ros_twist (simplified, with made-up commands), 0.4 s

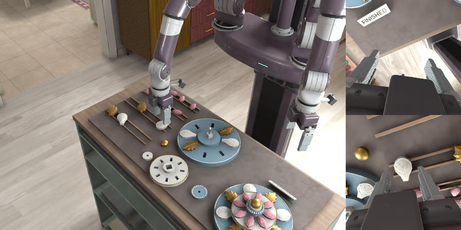R 483 -130 940, -1 0 -100, -11 -99 0, 57. L 293 327 1040, 0 0 -100, -58 -81 0, 94. Base. Camera 1132 648 1834, -51 -56 -66, -74 67 0

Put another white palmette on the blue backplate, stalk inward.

right_twist: {linear: {x: -0.001, y: 0.000, z: -0.064}, angular: {x: 0.00, y: 0.00, z: 0.00}}
right_gripper: {position: 0.057}
left_twist: {linear: {x: 0.000, y: 0.000, z: 0.000}, angular: {x: 0.00, y: 0.00, z: 0.00}}
left_gripper: {position: 0.094}
cmd_vel: {linear: {x: 0.000, y: 0.000}, angular: {z: 0.000}}
